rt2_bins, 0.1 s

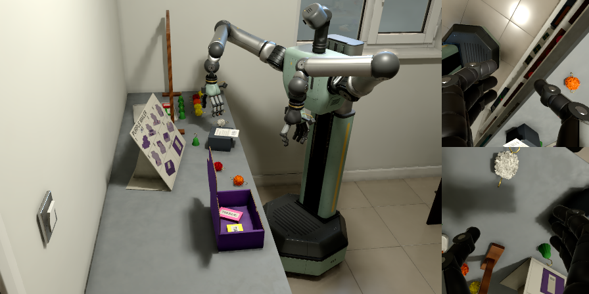R 433 -338 126, 1 -1 -100, -6 100 -1, 96, tips 0 -58 145, 23 56 147, 0 56 147, -23 56 147. L 412 240 197, 0 1 -100, 100 0 0, 49, tips 0 34 145, 23 -33 146, 0 -32 146, -23 -32 146. Base. Camera 1495 1266 981, -50 -71 -49, -82 57 1

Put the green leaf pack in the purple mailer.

0 138 108 128 125 126 119 74 128 128 128 128 129 128 128 128 128 128 128 128 128 127 128 128 128 128 156 128 128 128 128 128 128 128 128 128 128 128 128 128 128 128
